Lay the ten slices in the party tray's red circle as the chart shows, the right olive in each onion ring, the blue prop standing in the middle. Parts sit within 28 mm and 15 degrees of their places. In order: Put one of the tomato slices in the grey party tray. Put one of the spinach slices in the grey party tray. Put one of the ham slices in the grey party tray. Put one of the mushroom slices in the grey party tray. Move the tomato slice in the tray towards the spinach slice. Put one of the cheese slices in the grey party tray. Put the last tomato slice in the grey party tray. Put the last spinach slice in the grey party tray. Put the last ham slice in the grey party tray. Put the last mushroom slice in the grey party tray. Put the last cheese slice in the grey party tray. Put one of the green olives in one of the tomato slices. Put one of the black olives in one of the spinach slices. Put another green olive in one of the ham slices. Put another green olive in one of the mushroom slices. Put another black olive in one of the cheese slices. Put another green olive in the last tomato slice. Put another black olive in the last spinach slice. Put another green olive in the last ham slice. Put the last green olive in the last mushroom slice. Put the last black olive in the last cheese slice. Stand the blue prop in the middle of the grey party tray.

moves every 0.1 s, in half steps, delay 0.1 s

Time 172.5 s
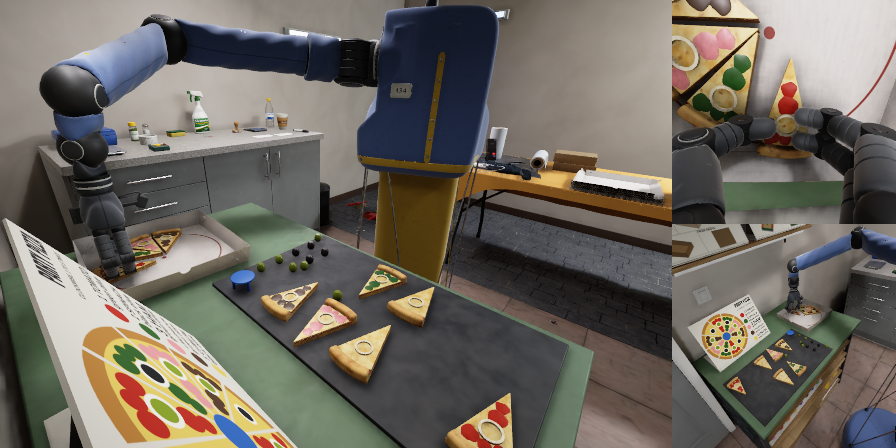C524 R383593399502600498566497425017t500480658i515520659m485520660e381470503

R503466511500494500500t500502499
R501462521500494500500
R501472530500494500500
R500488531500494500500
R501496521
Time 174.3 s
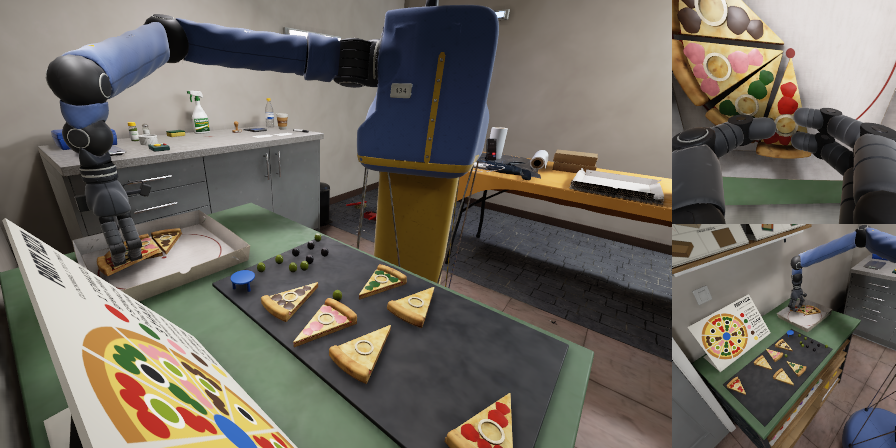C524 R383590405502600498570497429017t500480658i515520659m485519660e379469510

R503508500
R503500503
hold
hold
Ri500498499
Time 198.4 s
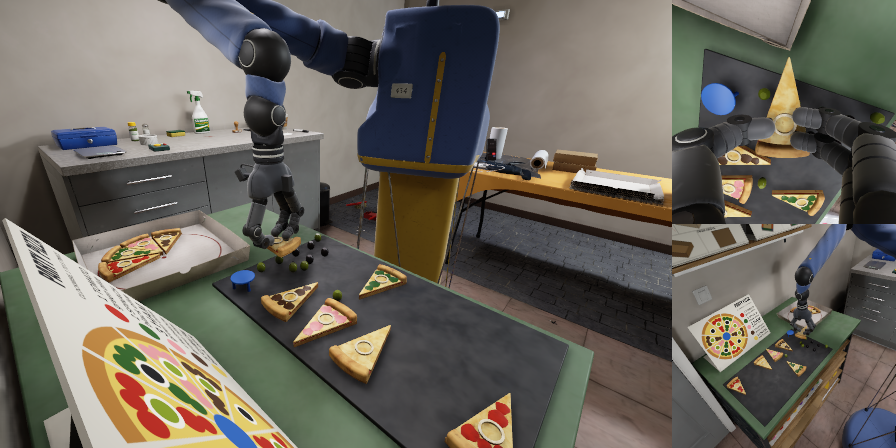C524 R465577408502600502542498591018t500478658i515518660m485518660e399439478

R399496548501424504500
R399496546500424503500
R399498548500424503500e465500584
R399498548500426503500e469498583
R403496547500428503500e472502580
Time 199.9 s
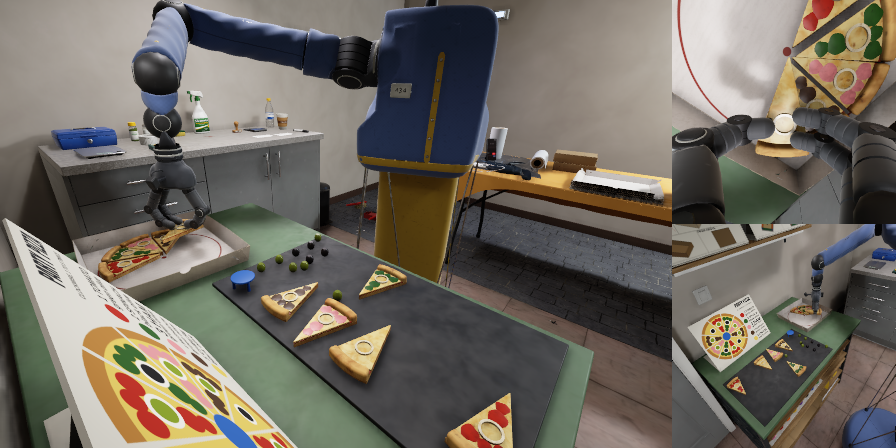C524 R400585438498600501401498517017t500478658i515518660m485518661e377456534

R504496501
R503498500
R508506500
R513514502e496522499
R511522503e494536500
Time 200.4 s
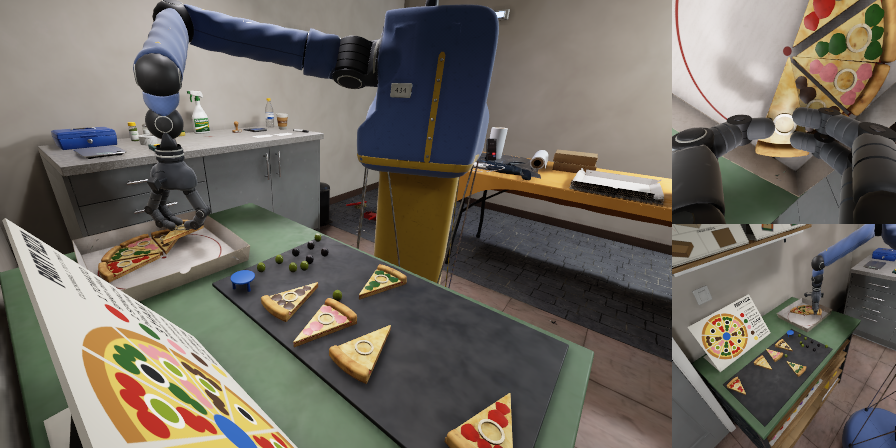C524 R401586438497600501401497517017t500478658i515518660m485518661e377456533

R506526503500502500500e493544504
R503522500e494538503
R503518500e496530501
hold
hold
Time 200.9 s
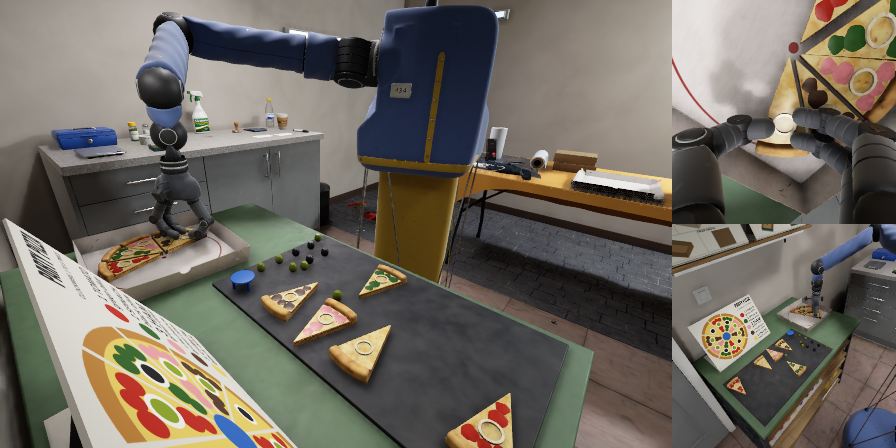C524 R402592438498600501402497518017t500478658i515518660m485518661e376464533

R503500503
hold
R501500501501500499500t500504499i500498500m500497499
R503498500516500496500t500501500i500499500m500499500
R501496499531500495500t500499500i500501500m500501500
R501496493540500495500t500497500i500502500m500502500
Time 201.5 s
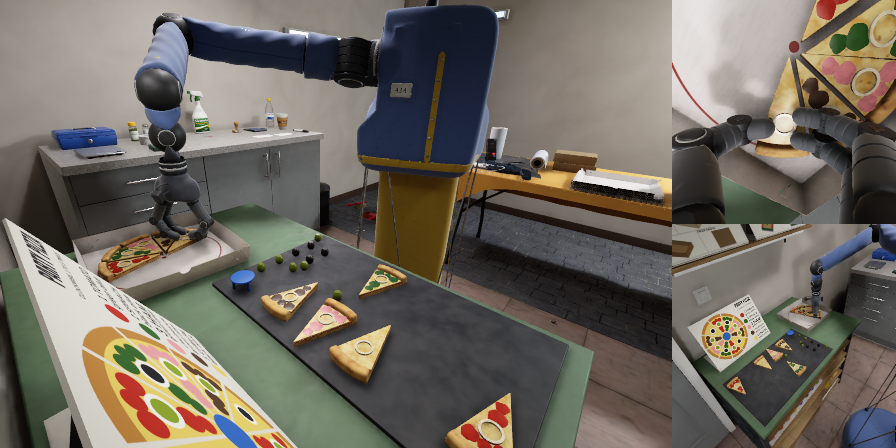C524 R402592439499600505402498517017t500478658i515518660m485518661e376464530

R503496494535500496500t500496500i500505501m500504500
R503498500508500500500t500496500i500506502m500505500
R501500507479500504500i500507502
R501502513465500507500i500507503
R503502511463500505500i500507502e480520606
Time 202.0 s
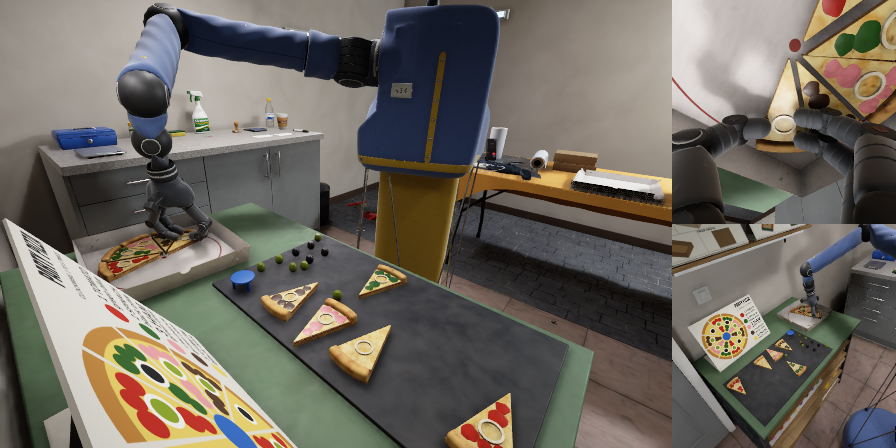C524 R402592438501598518402498517025t500474658i515520658m485523661e378462519

R506500503476500504500i500505502
hold
Ri500501500m500501500
R503500500i500499500
R503498503
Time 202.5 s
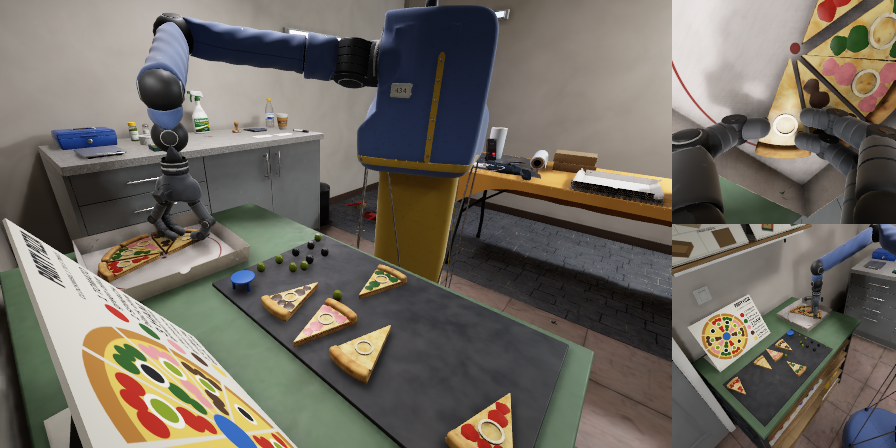C524 R402593438497600501402497518029t500473658i515526660m485523660e376464532

R501488504i500498500
R503474503m500501501
R511454494m500501500
R523444483
R550448460500502500500
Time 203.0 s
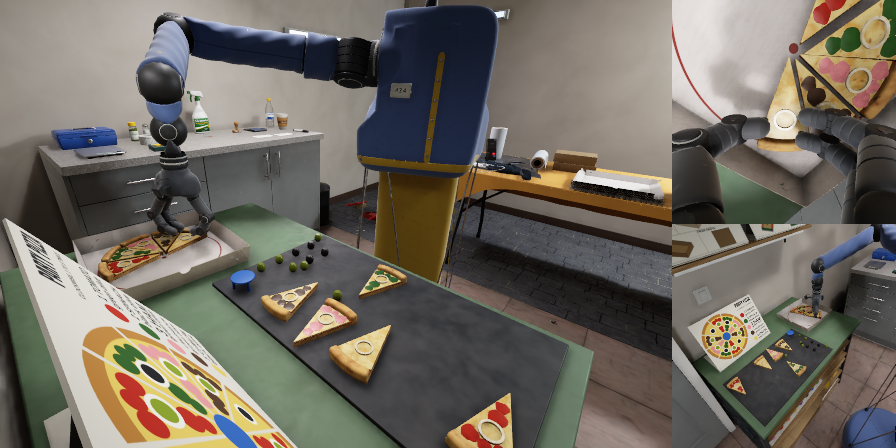C524 R403588438498600501402498518029t500473658i515525660m485524661e376463534

R574462441500504500500e515472424
R588478427500508500500e522474400
R593488423500510500500e527480393
R594496425500510500500e531490391
R594496425500510500500e535492393
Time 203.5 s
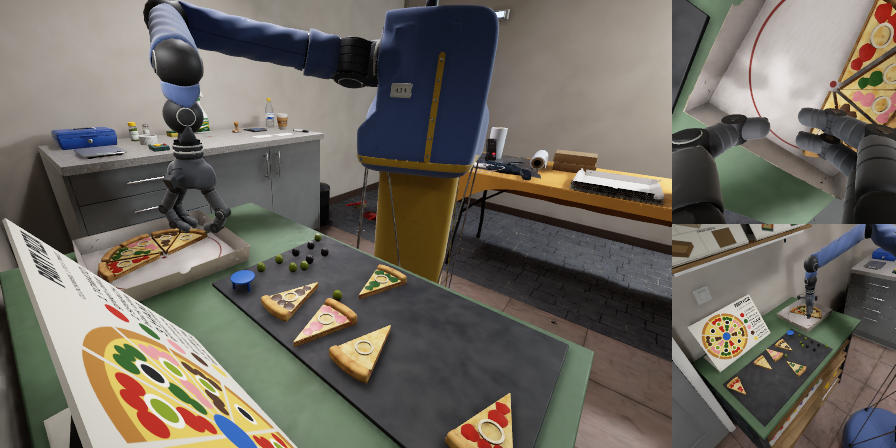C524 R421580422497600501403497523029t500473658i515524660m485525660e380456513

R594498425499510499500e541498393
R594496422499510499500e542496400
R594496425499510499500
R593496426499510499500
R593496423499512499500
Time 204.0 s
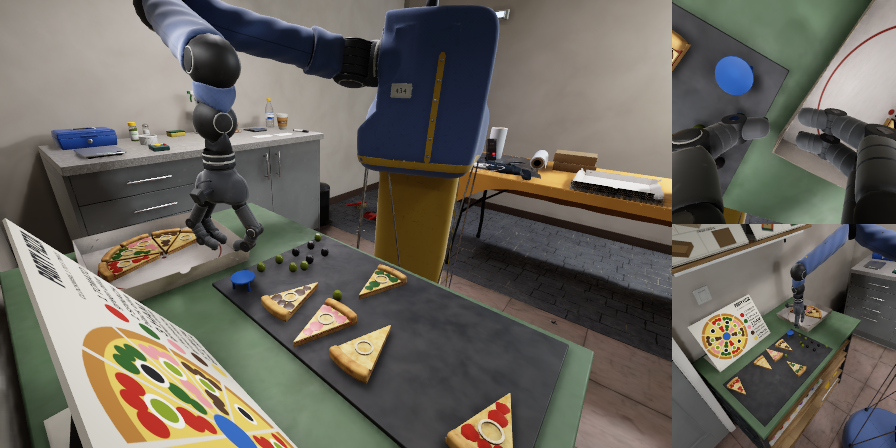C524 R445580402497600501405497532029t500473658i515524660m485525660e392454484

R594498425499512499500e560506404
R593498426500510500500e565500409
R596494423499510501500
R594496425497510500500
R593496426497510500500
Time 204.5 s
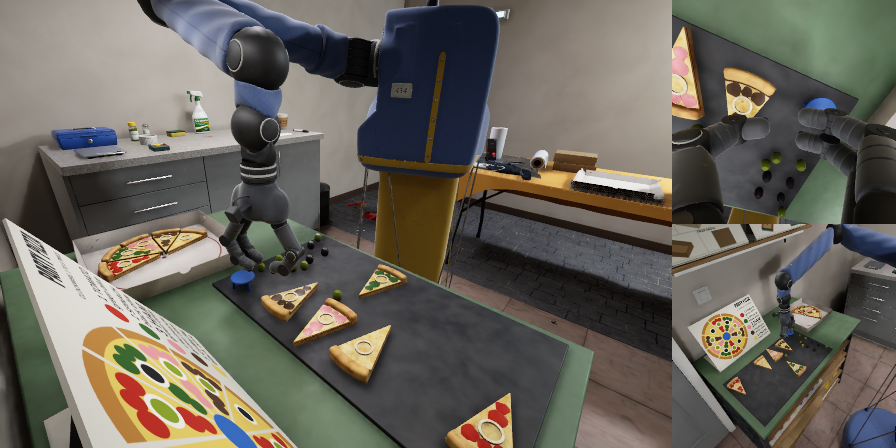C524 R469580381498600502409497542029t500473658i515524660m485525660e409454458

R591498427499510499500e580500422
R596498423499510499500e596480420
R593496423499510501500e600484425
R593494423499510501500e593506432
R593496423497510500500e591518436
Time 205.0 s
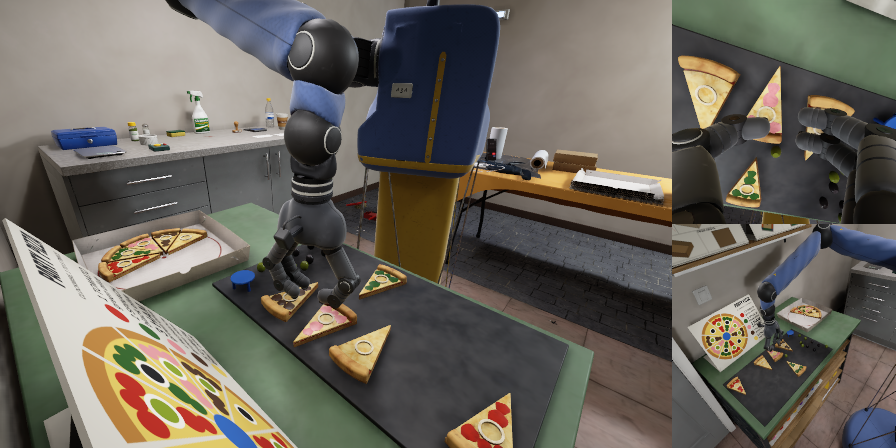C524 R493580360498600502413497550029t500473658i515524660m485525660e432452436

R593498423497510500500
R593498426497510500500
R593496426497510500500
R594496425497512500500
R594496425499510501500
